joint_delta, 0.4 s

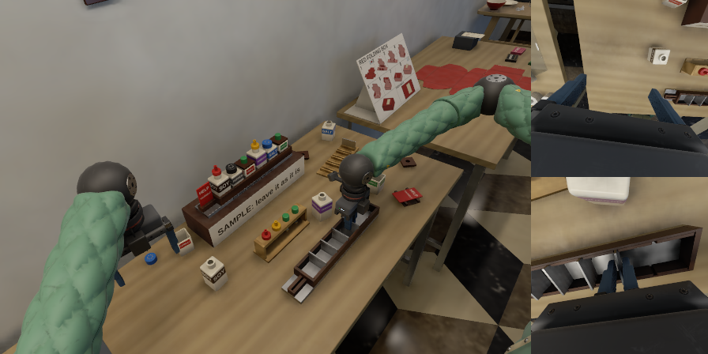R joints 90 35 -98 119 -95 83 -105, 630 -33 46, 0 0 -100, 16 -99 0, 12. L joints 113 71 -101 104 99 -98 33, 711 511 266, 0 0 -100, 0 -100 0, 110. Torso joints 533. Camera 216 522 807, 64 -42 -64, -60 -79 -9

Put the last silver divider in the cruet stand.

R507502506502510506499499 L499501499501499502500500 T503
